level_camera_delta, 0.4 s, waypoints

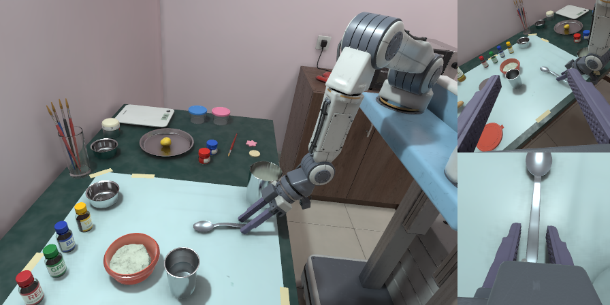R 92 578 536, -64 76 -8, -12 0 99, 30. L 326 174 254, -74 38 55, 62 11 77, 80. Camera 593, 5 55 83, 100 -9 0

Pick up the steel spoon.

R500500500500500499470 L500500500
